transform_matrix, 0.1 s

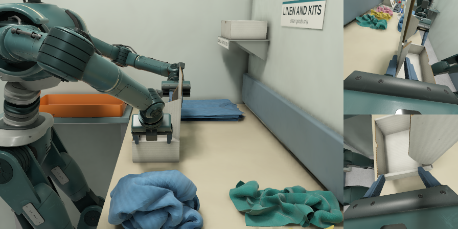R 388 -118 82, 2 67 -74, 100 -1 1, 89. L 471 80 145, -3 -91 -40, -100 4 0, 20. Base. Camera 410 -1098 455, 4 96 -28, 100 -4 0
right matrix: 0.000 1.000 0.015 0.388 0.744 -0.010 0.669 -0.118 0.669 0.011 -0.744 0.082; gripper: 0.089
left matrix: -0.016 -0.999 -0.033 0.471 -0.403 0.036 -0.915 0.080 0.915 -0.001 -0.403 0.145; gripper: 0.020
base: 0.000 0.000 0.000

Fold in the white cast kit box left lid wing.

right matrix: 0.006 1.000 0.008 0.388 0.755 -0.010 0.655 -0.118 0.655 0.002 -0.755 0.071; gripper: 0.090
left matrix: -0.014 -0.999 -0.030 0.473 -0.403 0.033 -0.914 0.080 0.915 0.000 -0.404 0.144; gripper: 0.013
base: 0.000 0.000 0.001
